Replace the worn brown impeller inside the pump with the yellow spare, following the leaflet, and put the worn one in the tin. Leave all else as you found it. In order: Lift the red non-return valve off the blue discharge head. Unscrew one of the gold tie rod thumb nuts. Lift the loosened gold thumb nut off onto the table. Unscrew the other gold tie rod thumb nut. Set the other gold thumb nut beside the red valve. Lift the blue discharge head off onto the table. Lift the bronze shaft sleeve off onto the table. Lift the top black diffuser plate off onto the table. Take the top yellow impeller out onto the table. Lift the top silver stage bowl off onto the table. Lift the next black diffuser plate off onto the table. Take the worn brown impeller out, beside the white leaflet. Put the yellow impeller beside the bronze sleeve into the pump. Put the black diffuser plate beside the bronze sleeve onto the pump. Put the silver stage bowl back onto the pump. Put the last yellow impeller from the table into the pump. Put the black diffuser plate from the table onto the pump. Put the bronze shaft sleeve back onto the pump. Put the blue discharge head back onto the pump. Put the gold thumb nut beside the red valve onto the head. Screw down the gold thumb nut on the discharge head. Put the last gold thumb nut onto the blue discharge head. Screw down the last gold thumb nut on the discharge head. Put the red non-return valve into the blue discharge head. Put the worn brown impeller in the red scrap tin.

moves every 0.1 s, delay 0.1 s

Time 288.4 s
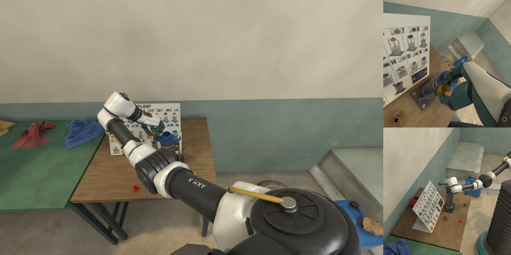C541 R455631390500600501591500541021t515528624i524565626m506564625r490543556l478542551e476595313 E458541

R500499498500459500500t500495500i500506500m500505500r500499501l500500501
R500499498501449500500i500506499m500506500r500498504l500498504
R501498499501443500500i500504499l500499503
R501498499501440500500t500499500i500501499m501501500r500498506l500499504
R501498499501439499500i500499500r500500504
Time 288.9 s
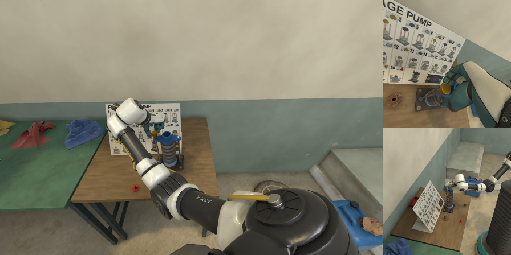C541 R455631390499600500534501594033t515523624i524571625m506571625r490541559l478541554e485613305 E458541

R501498499501440499500r500500504l501498504
R500498499501440500500r500500502
R500498498501440500500r500500502l501499503
R499498498501439500500r500500502
R500498498500439500500
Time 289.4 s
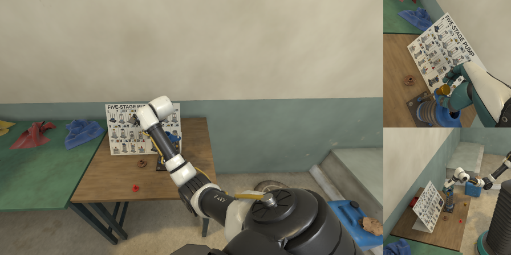C541 R455631390500600501436499577032t515523624i524570625m507570625r490541565l479539559e503621309 E458541

R500498499499440500500r500499501
R500497499500441500500
R500497499500443500500
R500497498500449500500
R500497498500456500500
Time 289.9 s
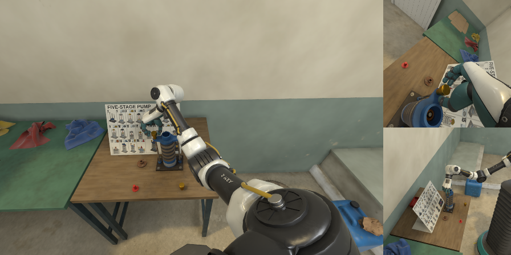C542 R455631390500600501402500479032t515523624i524570625m507570625r490540566l479539559e508603327 E458541

R500497498500464500500
R501497498500478500500
hold
hold
hold
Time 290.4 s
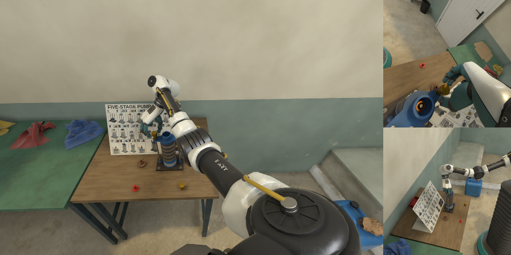C542 R455631389499600501415499448032t515523624i524570625m507570625r490540566l479539559e502592331 E458541

R500498498
Rt500502500i500498500m500498500
Rt500505500i500496500m500496500
Ri500496500
Rt500504500i500496500m500496500
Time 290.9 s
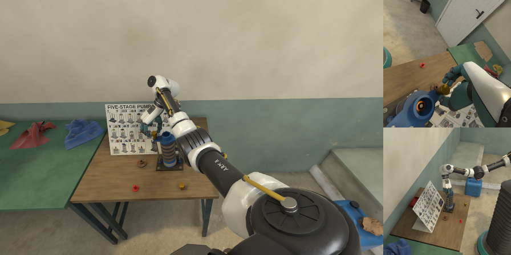C541 R455631389499600501415500448026t515526624i524567625m507567625r490540566l479539559e502592331 E458541

Rt500499500i500496500m500496500
Ri500496500m500496500
Rt500506499i499499500m500499500
Rt501513497i499497498m499497498r500500497l500501498
Rt501519495i499494498m499495497l501500497
